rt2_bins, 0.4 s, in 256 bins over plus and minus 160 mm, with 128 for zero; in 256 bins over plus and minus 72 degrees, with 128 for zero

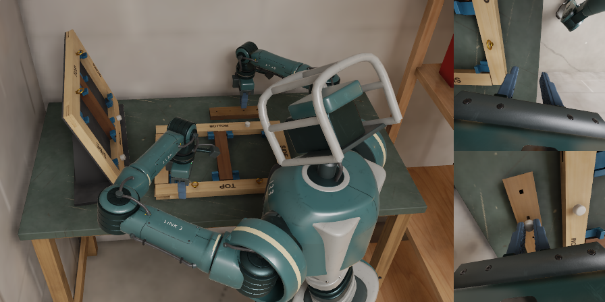R 546 -496 56, 0 0 -100, -67 74 0, 16. L 414 10 117, -1 0 -100, -49 87 1, 40. Base. Camera -212 761 1149, 40 -62 -67, -82 -57 4

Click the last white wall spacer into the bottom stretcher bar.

0 156 194 135 128 128 145 255 128 128 128 128 128 128 162 128 128 128
